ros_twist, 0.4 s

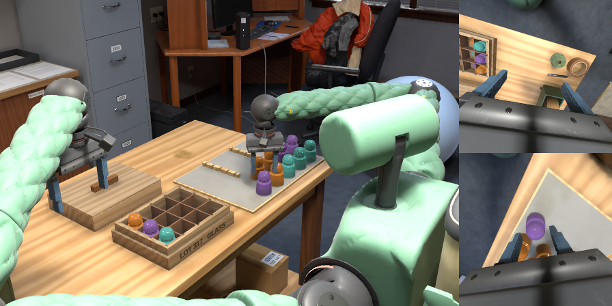R 587 -411 94, 0 0 -100, 73 68 0, 56. L 610 276 326, 0 0 -100, 0 100 0, 110. Base. Camera -214 875 883, 53 -73 -43, -81 -58 -2

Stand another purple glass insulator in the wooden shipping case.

right_twist: {linear: {x: -0.001, y: -0.001, z: -0.029}, angular: {x: 0.00, y: 0.01, z: 0.00}}
right_gripper: {position: 0.016}
left_twist: {linear: {x: 0.000, y: 0.000, z: 0.000}, angular: {x: 0.00, y: 0.00, z: 0.00}}
left_gripper: {position: 0.110}
cmd_vel: {linear: {x: 0.000, y: 0.000}, angular: {z: 0.000}}
